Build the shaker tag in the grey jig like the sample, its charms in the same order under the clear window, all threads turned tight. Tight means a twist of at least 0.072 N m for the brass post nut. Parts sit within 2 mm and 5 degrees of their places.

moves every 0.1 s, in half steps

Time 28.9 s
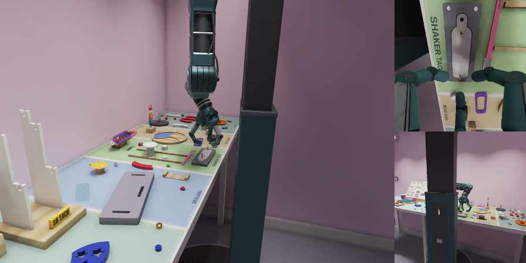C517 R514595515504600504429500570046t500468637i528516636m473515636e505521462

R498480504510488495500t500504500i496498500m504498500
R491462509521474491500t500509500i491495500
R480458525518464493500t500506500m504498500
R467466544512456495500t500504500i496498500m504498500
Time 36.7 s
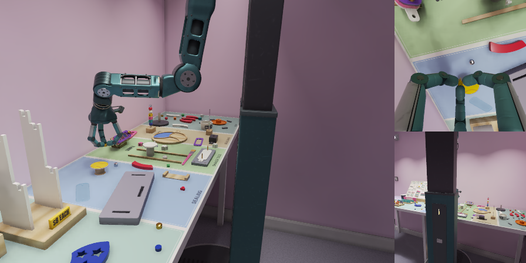C517 R419586481500600500552500414010t500487636i512507636m489507636e492523479

R502498500
hold
hold
B497500497
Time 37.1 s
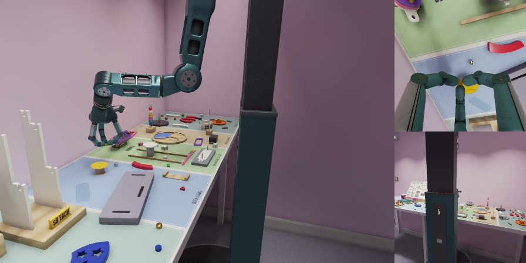C517 R419586481501600500552499414010t500487636i512507636m489507636e492523479

B488500487
B474501472
B461501457
B451502447
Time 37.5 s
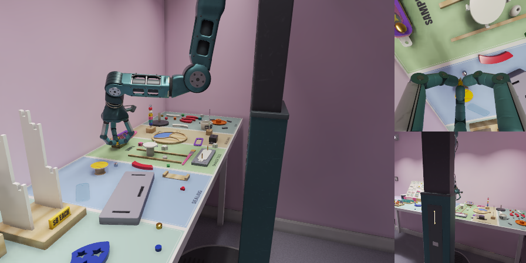C517 R431586488501600499544499410010t500487636i512507636m489507636e502523479

R510496501 B443503439
B438504433
B436504433
B438504435
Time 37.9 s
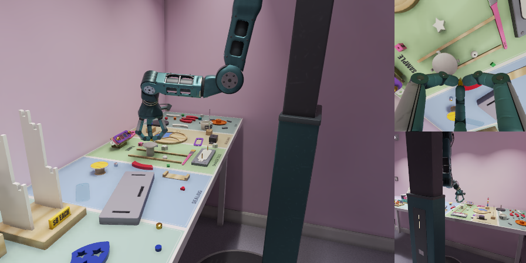C517 R462586499501600499525499403010t500487636i512507636m489507636e528523476

B443503441
B451503448
B461502459
B474501473
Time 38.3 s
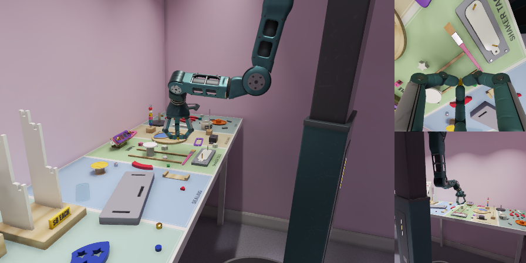C517 R485586503500600499510499401010t500487636i512507636m489507636e548523470

B487501488
R492504501
hold
hold
